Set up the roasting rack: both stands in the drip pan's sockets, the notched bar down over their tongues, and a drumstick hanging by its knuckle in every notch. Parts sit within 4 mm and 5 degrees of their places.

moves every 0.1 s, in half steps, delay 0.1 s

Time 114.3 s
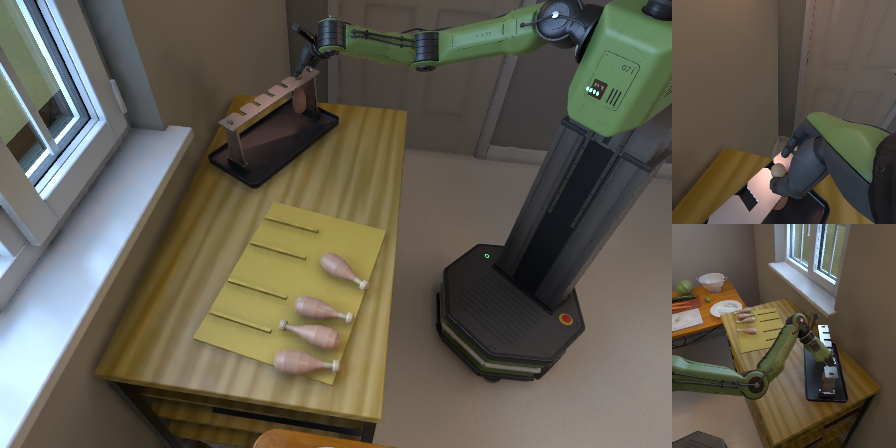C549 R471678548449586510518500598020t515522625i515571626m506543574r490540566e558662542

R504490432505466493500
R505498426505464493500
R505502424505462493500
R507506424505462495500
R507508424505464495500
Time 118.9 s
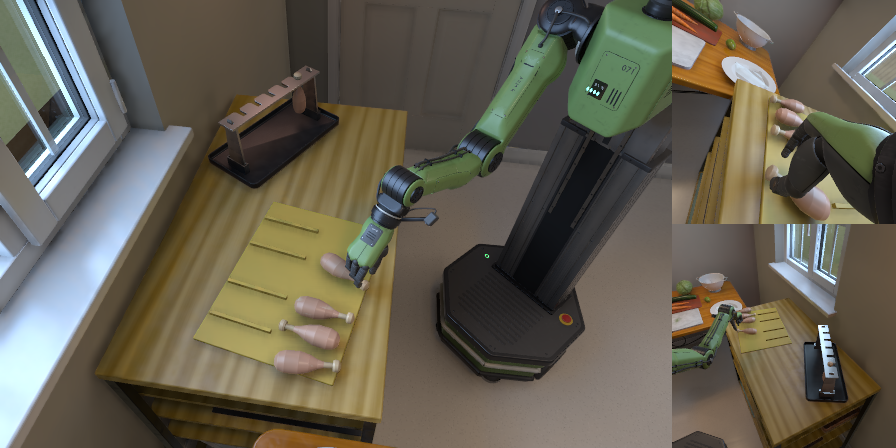C549 R514715395494600500436496424020t515522625i515571626m506543574r490540566e583684463

R500522500500500500500
R500512500
R500506500
hold
hold
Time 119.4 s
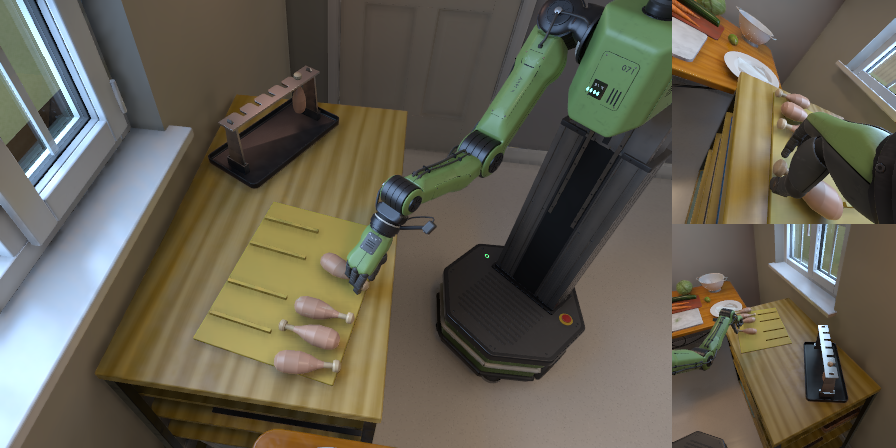C549 R514720395493600500436496423020t515522625i515571626m506543574r490540566e584685464

hold
Rt500506500i500493500
hold
Ri500493500
Rt500505500i501493500
Rt500505500i501493500
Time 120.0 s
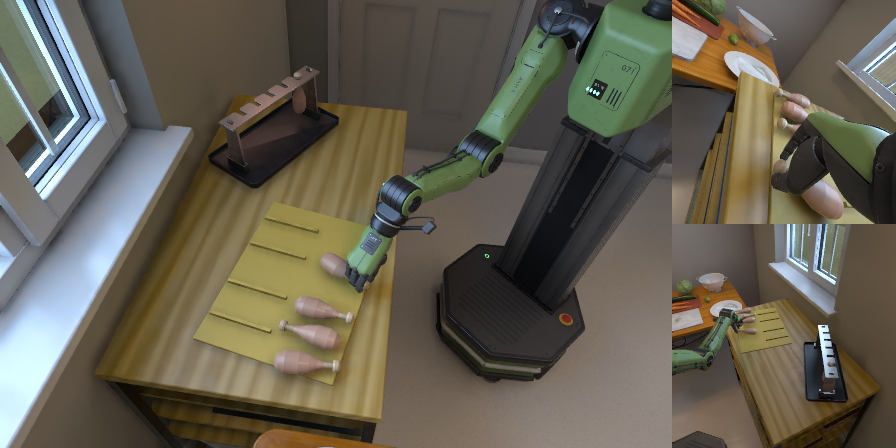C549 R514721395493600500436496423012t516528625i515565626m506543574r490540566e584685464

Rt499502499i500496499
Rt500506498i501492497m500500498r500500498
Rt500508498m500500497r500500497
Rt501510498i501491498
Ri501492498m500500497r500500497
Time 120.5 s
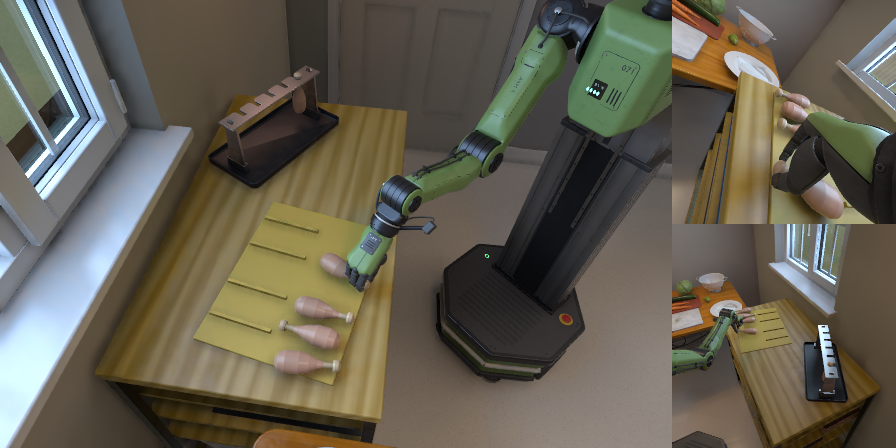C549 R514721395493600500436496423010t515528625i516561626m506544572r490540564e584685464

Rm500500497r500500497
Rm500500497
Rm500500497r500500497
R500494502
R498484504m500500497r500501498
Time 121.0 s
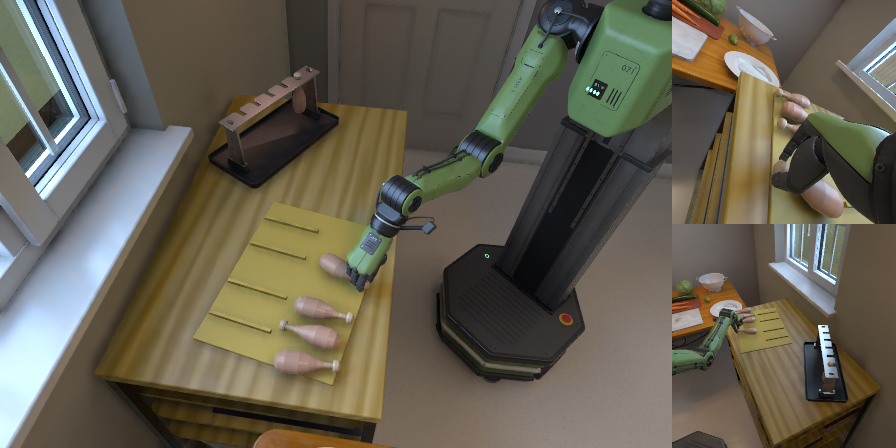C549 R514721395493600500436496423009t515528625i516562626m506544568r490540560e584685464

R493468507502500502500
R487452510
R482444516503500504500m500501499r500501499
R477442519503500504500
R475448521503500504500
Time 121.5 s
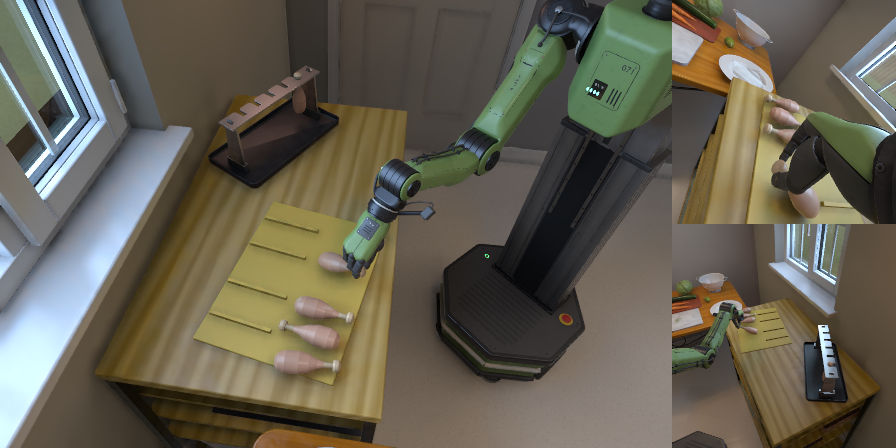C549 R511709398491600502436496423010t516528625i516562626m506544565r490542558e581683464

R475458521505500505500
R478468517503500504500
R484480514503500504500
R491490509
hold
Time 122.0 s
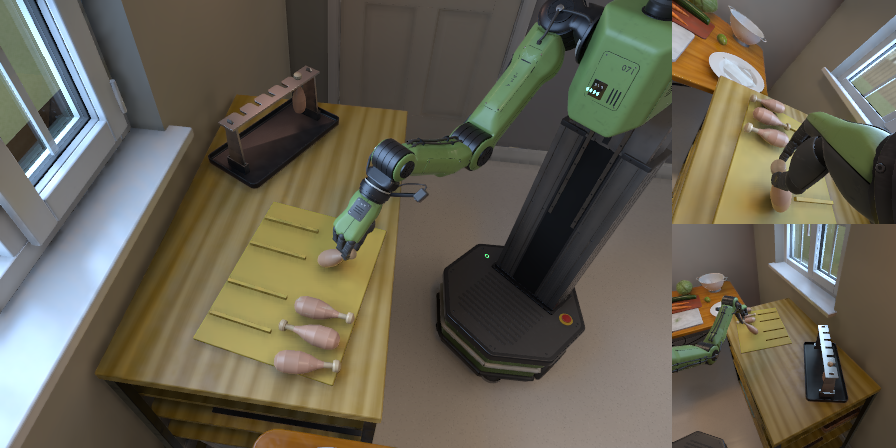C549 R505701403487599505437496423010t516529625i516562626m506545565r490542557e577679464

hold
hold
R498490502498504498500t501514496i502487496
R496478503499508496500t502521493i503480493
R491464505499510494500t502522493i503479492m500500499
R491456507497514492500r500501499
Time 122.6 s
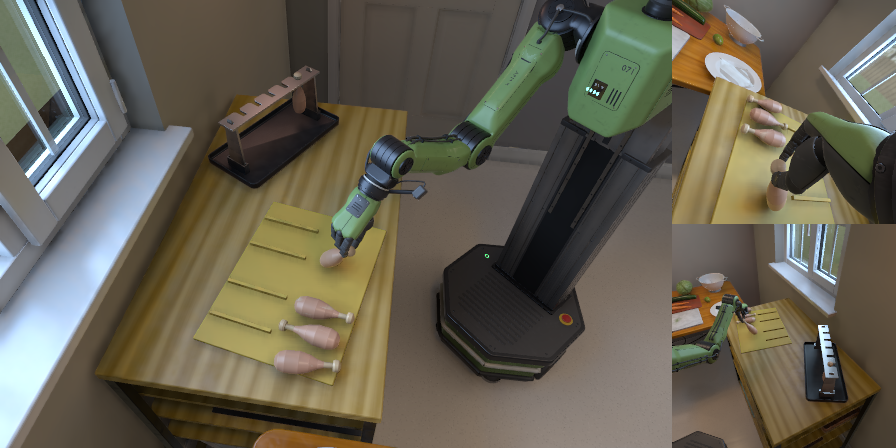C549 R504698403489599505434496425009t516529624i515561626m506545565r490542557e575678464

R491460509491522491500i504479492m500500498
R491472509485528492500
R489478509481530494500
R489480509481530494500
R489482511481530494500
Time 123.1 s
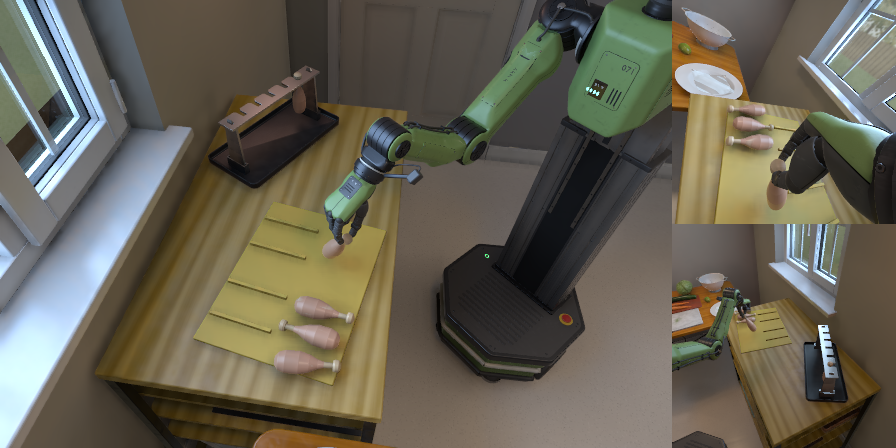C549 R502689404497600495420495441008t516530624i517561626m506545563r490543556e572675465

R488480513479530493500
R486478516479530493500
R483478520481530494500
R481478524481530494500
R476476527480532496500
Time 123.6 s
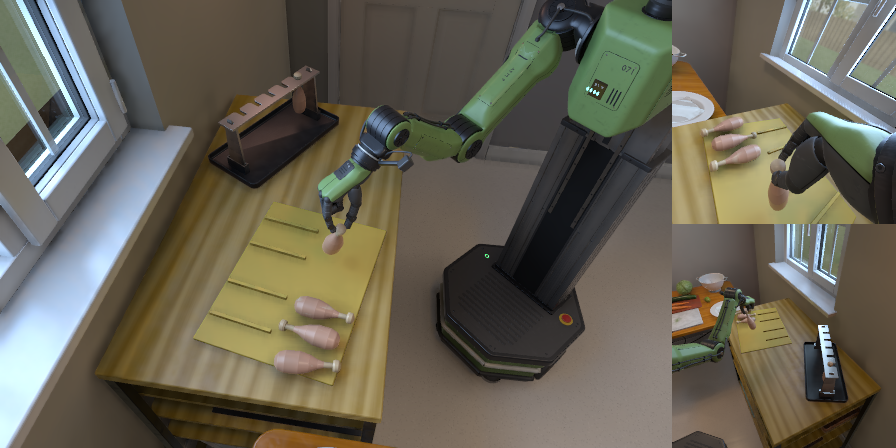C549 R498684407500597476406492468008t516530624i517561626m506545563r490543556e570676468

R472474533480532496500
R469470540480532496500
R466468548482532496500
R459466555484534498500
R454462565486534498500t503521493
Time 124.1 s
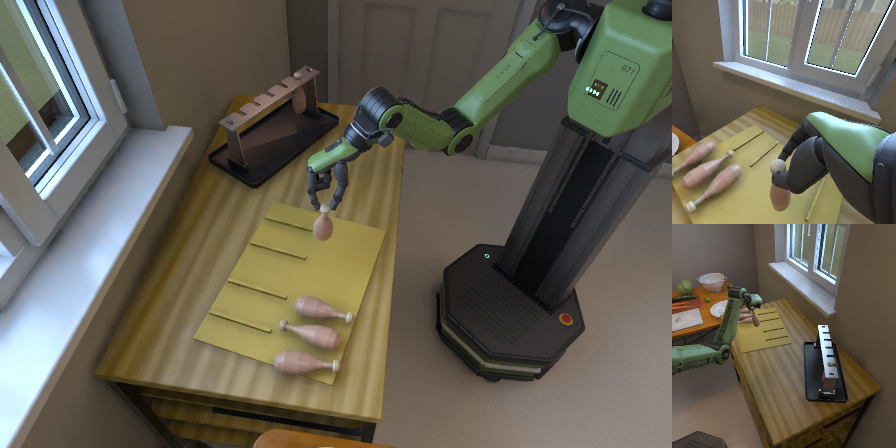C549 R490676416494591459400493499008t516530624i517561626m506545563r490543556e566676475

R450460574488534499500
R447460582490534501500
R447462588492532501500
R448464590496530500500
R448464590498530500500
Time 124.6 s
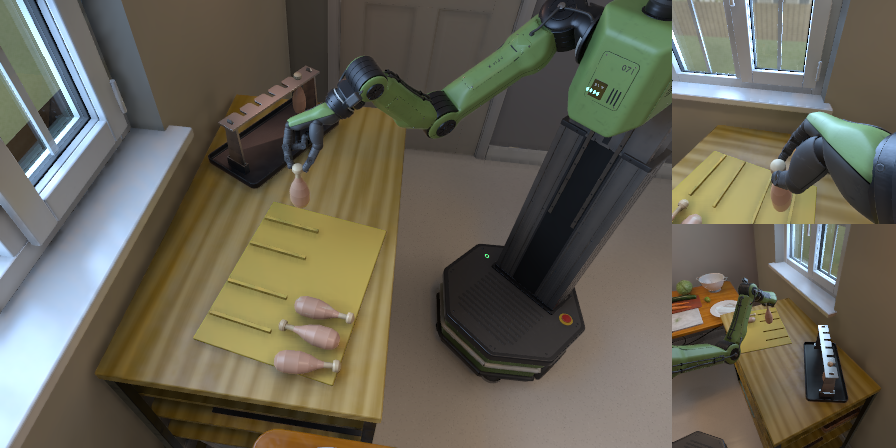C549 R476665436481586453405496531008t516530624i517561626m506545563r490543556e557671485

R450464593498528502500
R454466593498526502500
R458468596500526500500
R460470596500524500500
R460472598500524502500
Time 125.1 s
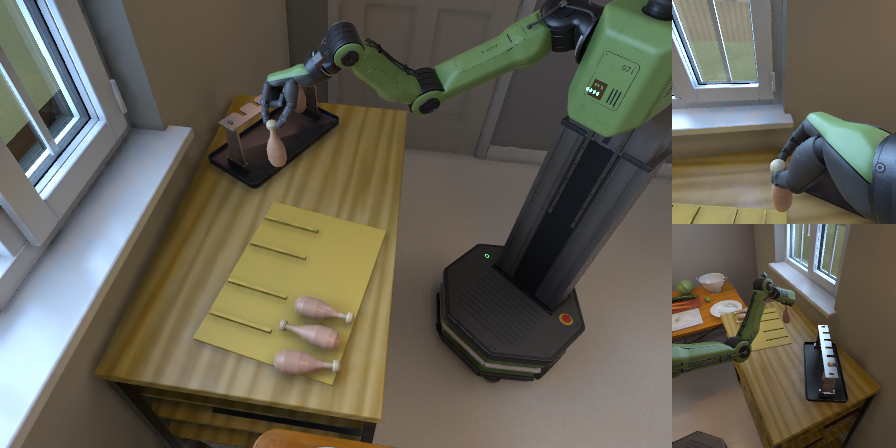C549 R461656461469585457417497555008t516530624i517561626m506545563r490543556e550661497

R462472598500524502500
R465476600500522502500
R469476601500522502500t504521493
R471480603500522502500
R473482603500520504500
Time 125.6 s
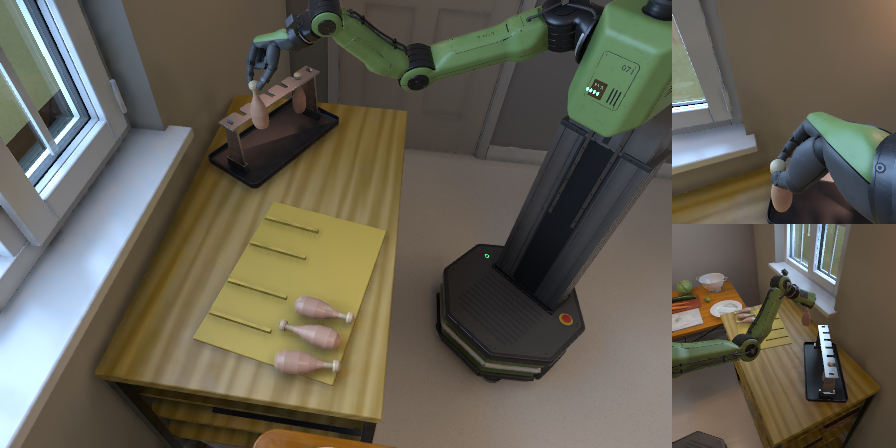C549 R451650486460584463429497570008t516530624i517561626m506545563r490543556e545652508

R477488606501520504500
R481492606500520504500
R483500607499522506500
R487508605501522508500
R491524602501522506500
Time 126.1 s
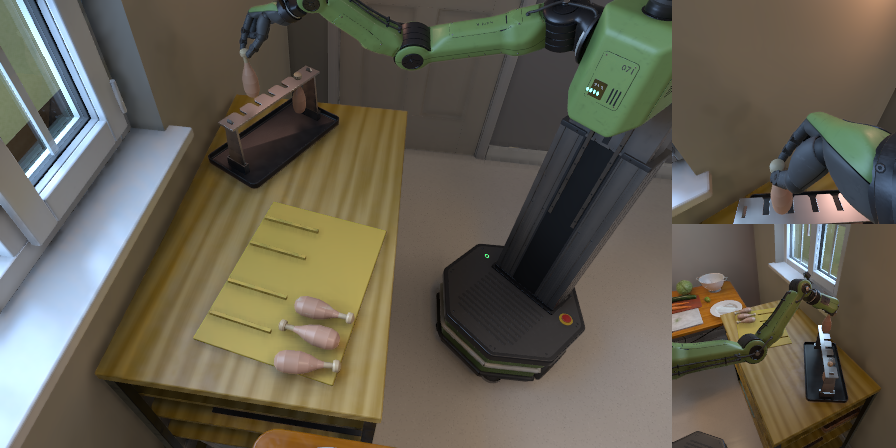C549 R442646518450582472446496584008t518530624i517561626m506545563r490543556e544646520

R498540595500522502500
R508562582500524498500
R518578567499524496500
R526588552499526494500
R531592540497526494500
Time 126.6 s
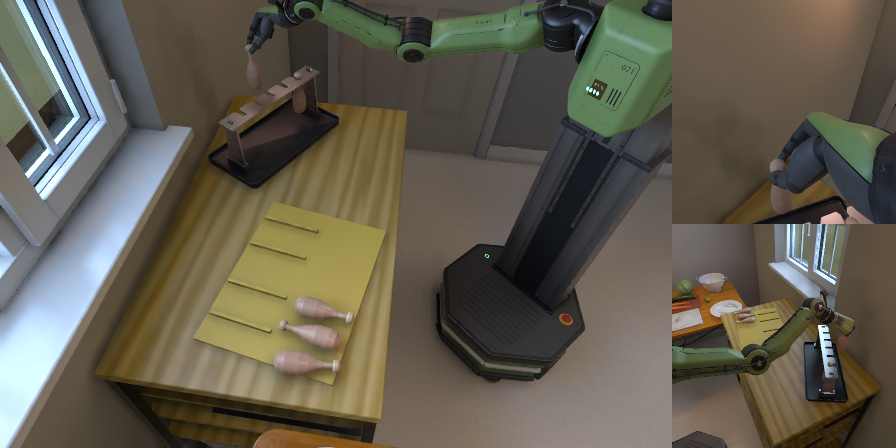C549 R442660542445582483465495594008t518530624i517561626m506545563r490543556e547648531

R533584526497524496500
R532572516499520496500
R525550509498514498500
R516528504500508500500
R508512501500504500500
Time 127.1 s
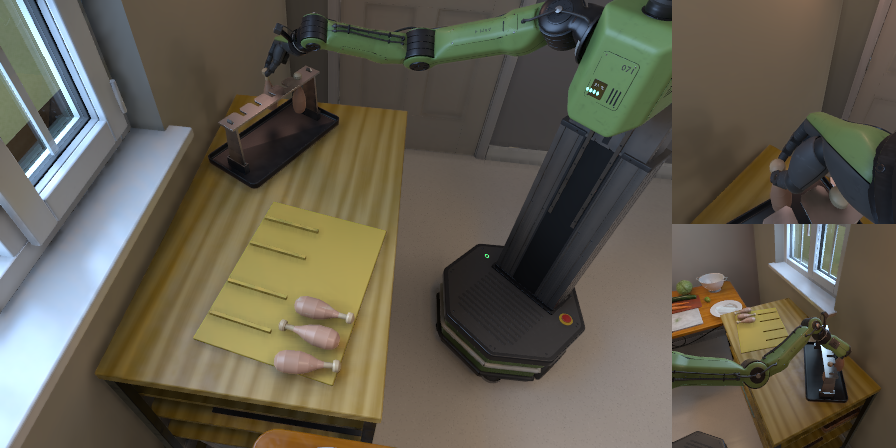C549 R449681550445583492484499599008t518530624i517561626m506545563r490543556e553657536

hold
R500498498500500498500
R500498498
hold
hold
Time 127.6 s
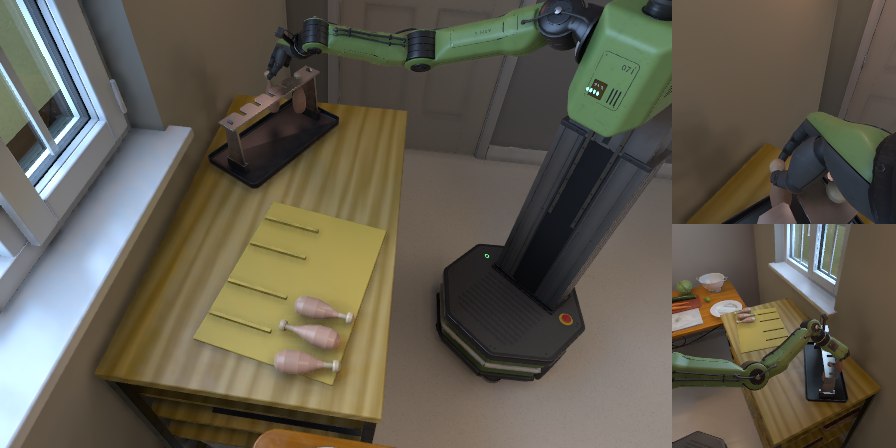C549 R450683550446584493486499599008t518530624i517561626m506545563r490543556e553658536

R507498495500502504500
R516496488501504506500
R523498481503504508500
R527500479503504508500
R525500481501504504500
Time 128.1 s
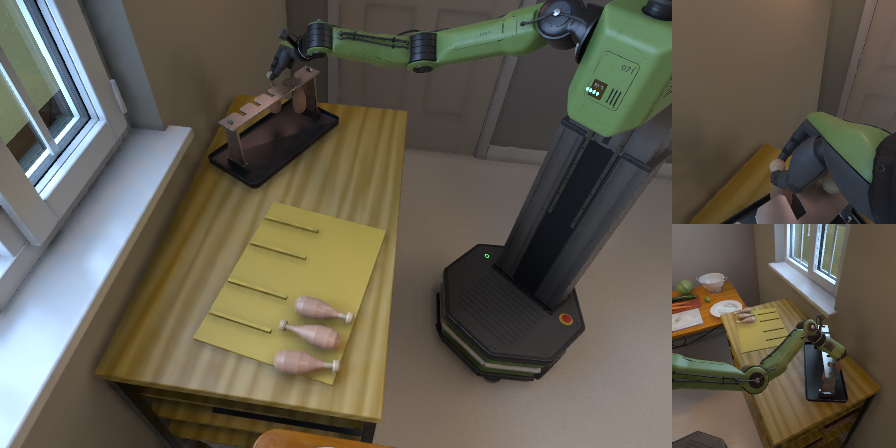C549 R453683548442581495488497599008t518530624i517561626m506545563r490543556e556661539

R518498484500504502500
R516500486500504500500
R516500488
R516498486500502500500
R516498486500502500500
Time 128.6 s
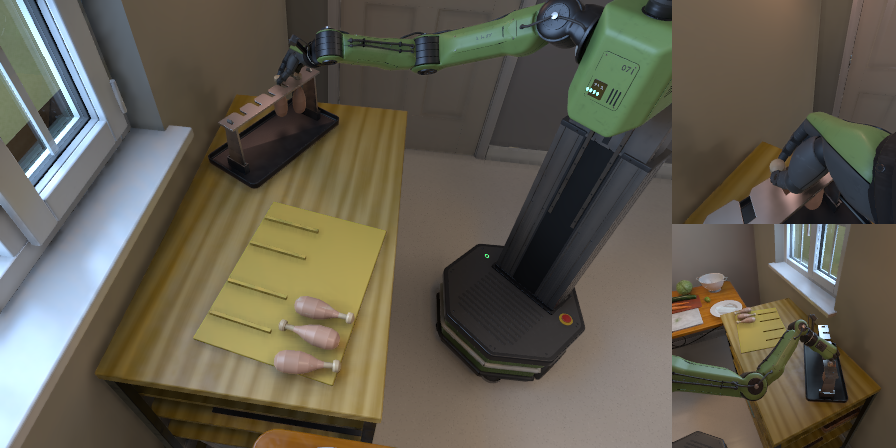C549 R459683544440580498492496600008t518530624i517561626m506545563r490543556e559664542

R516500486
R516502486500502500500
R513504490
R509504493
R504504497
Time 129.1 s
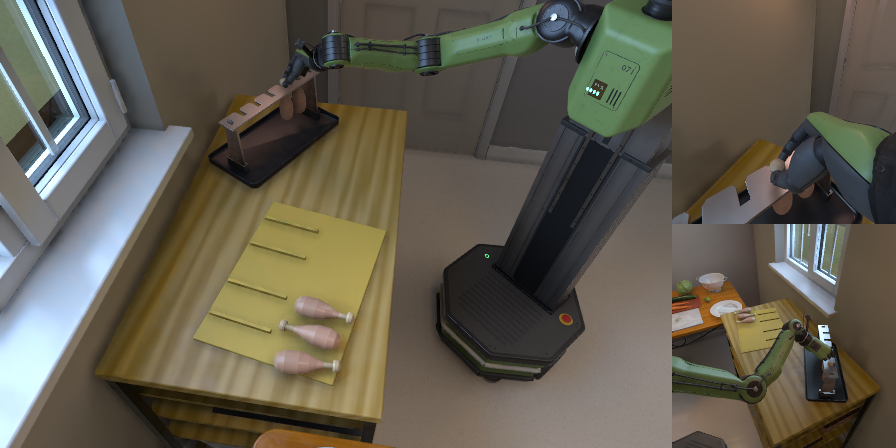C549 R462683541440580499493496600008t518530624i517561626m506545563r490543556e560665543

R500504498
hold
hold
hold
Rt501511497i501489496
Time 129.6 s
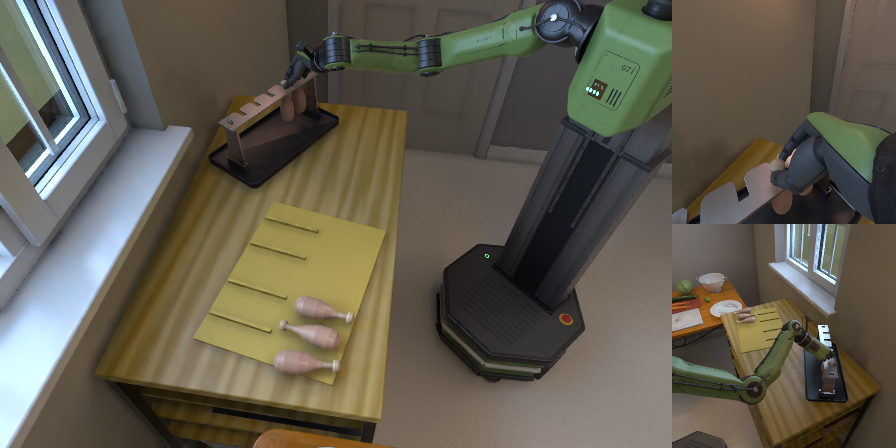C549 R463684540440580499493496600008t518530624i517561626m506545563r490543556e560666543

Rt501500500i500499500
Rt500498500i500502500
Rt500497500i500503500
Rt500497500i500503500
Rt499493500i499508500m500499503r500499502
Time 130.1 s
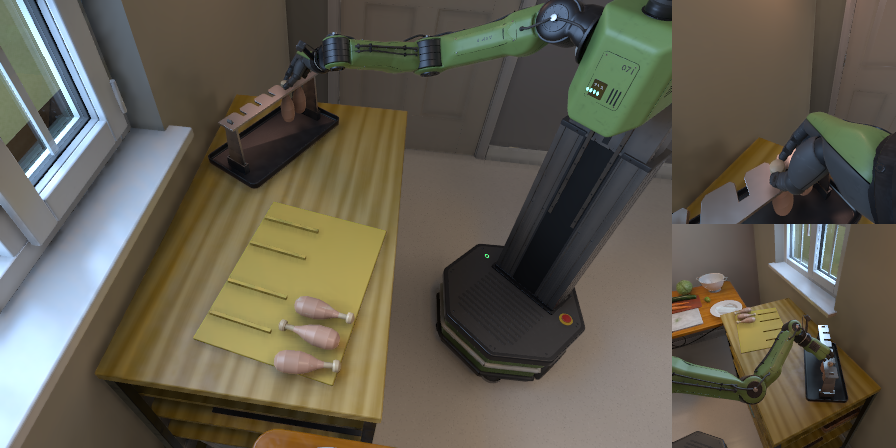C549 R463684540440580499493496600012t518527625i517563626m506545563r490543556e560666543

Rt498496500m500499507r500499505
Ri499505499m500498507r500499505
Rm500499507r500499506
Rt499500500m500500505r500499505
Ri499500500r500499504
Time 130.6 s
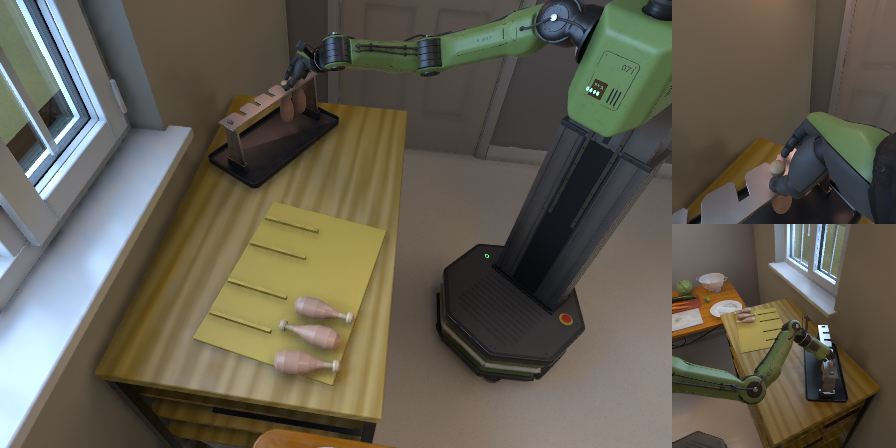C549 R463684540440580499493496600020t516522625i516571626m506543569r490542561e560666543

Rm500501502r500499502
hold
hold
R502494500
R502482500500502498500
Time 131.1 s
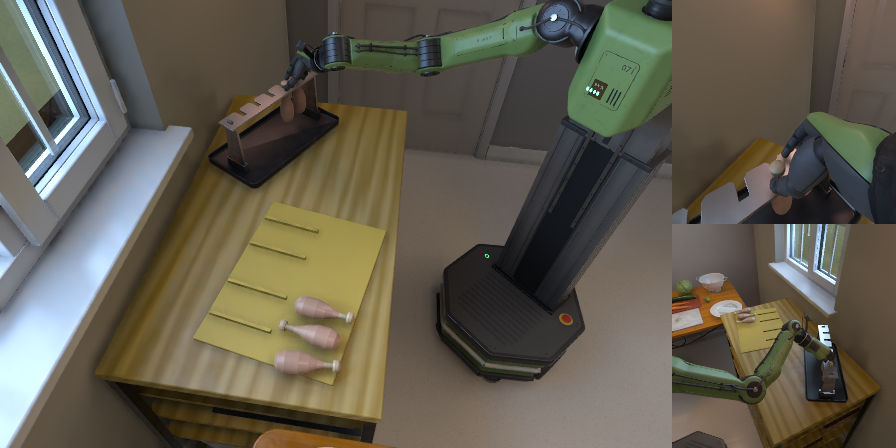C549 R463684540440580499493496600020t515522625i515571626m506544574r490540566e560666543

R503472494502498496500
R504468484504492497500
R506472468509484495500
R506484452511474491500
R505494442511468491500
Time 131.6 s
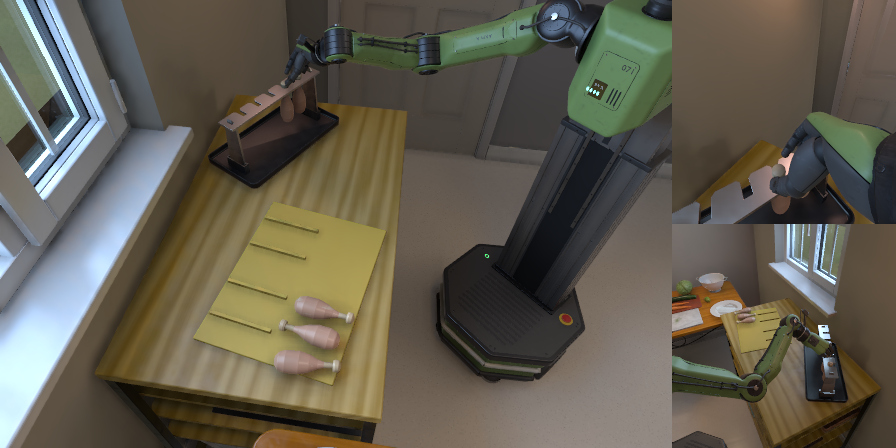C549 R464677537443582498487493599020t515522625i515571626m506544574r490540566e559664542

R505496440511466491500
R507498440513466492500
R508502438513466492500
R508504438511466493500
R506506436511466493500
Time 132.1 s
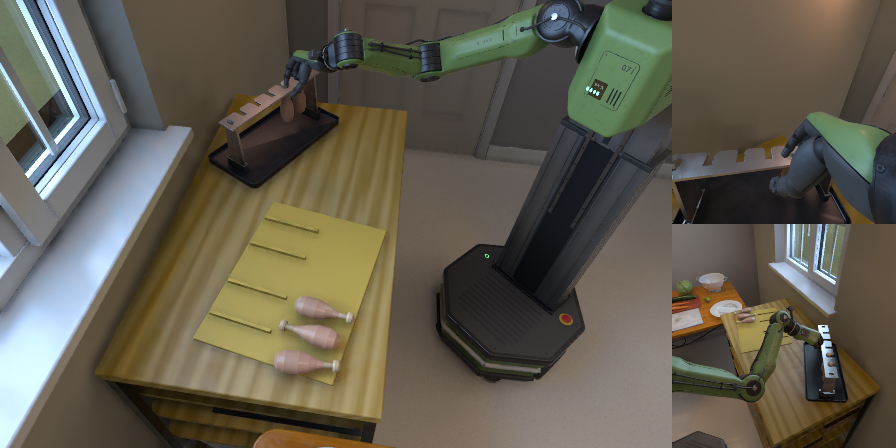C549 R466677522450586492459484590020t515522625i515571626m506544574r490540566e560668539

R508510436511466491500
R508510436513466494500
R508510436513466494500
R510512437513468494500
R510512437513468494500
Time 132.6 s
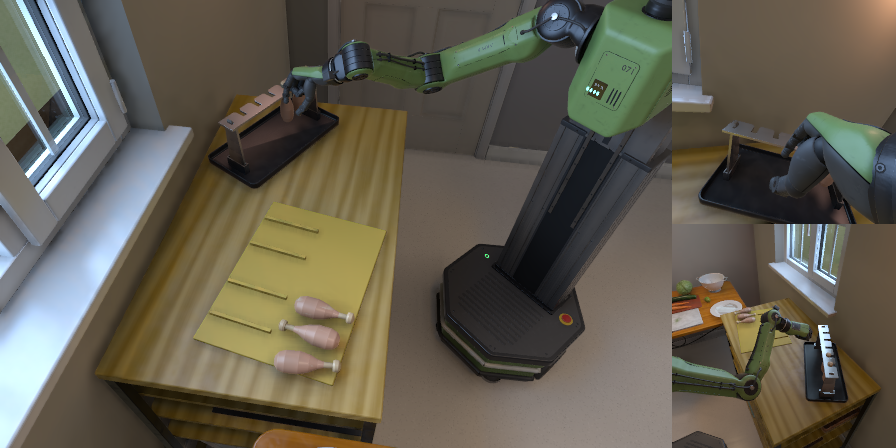C549 R470680504461591489430478567020t515522625i515571626m506544574r490540566e561674532

R510514435513468494500
R510516433513466494500
R510516435513466496500
R512518435513468496500
R512518433515468496500
